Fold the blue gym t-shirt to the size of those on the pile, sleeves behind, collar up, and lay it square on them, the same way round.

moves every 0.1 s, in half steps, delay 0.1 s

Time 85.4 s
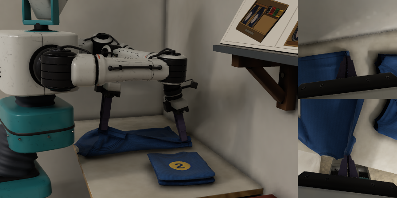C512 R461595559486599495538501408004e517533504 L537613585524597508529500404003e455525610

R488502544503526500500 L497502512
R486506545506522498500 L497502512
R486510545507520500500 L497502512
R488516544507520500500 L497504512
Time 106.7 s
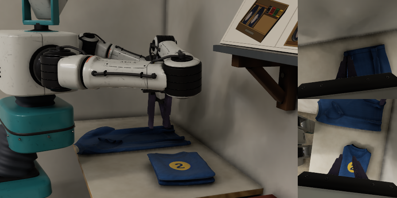C512 R509584533495599516595500530038e519530448 L524614629524597507528500404004e437526634

L505502479
L505506479
L506508481
L506508481e512498489
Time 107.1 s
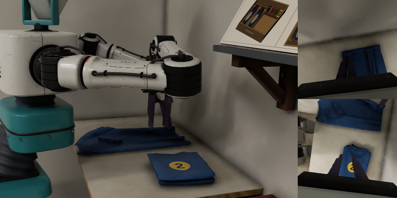C512 R509584533495599516595500530038e519530448 L525614624524597507528500404004e439526633

L505508486
L503508490
L501510492
L501508492
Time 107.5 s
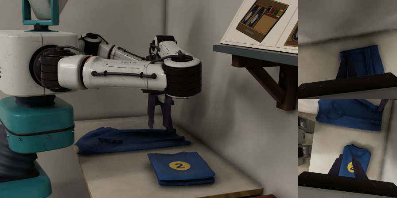C512 R509584533495599516595500530038e519530448 L526616621524597507528500404004e441526631

L501508494
L501510494
L502510496
L500508497
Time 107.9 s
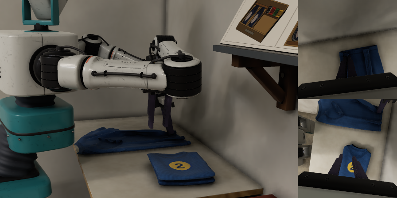C512 R509584533495599517595500530038e519530448 L527618620524597507528500404004e441527630

hold
hold
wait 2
L500504497500500500510
L500502497500500500506
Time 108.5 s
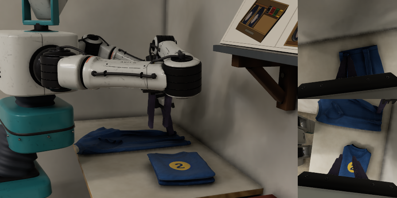C512 R509584533495599517595500530038e519530448 L527618620524597507528500404004e441527630

L501502494
L502500496
L502496496
L502496493499500498515
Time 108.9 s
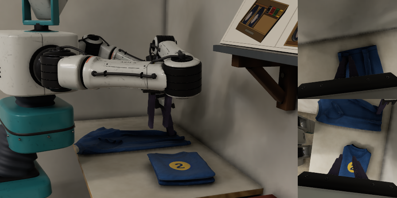C512 R509584533495599517595500530038e519530448 L527618619524597507528500404010e442527630

L501496492
L502494493502500499520
L504492492
L503492490
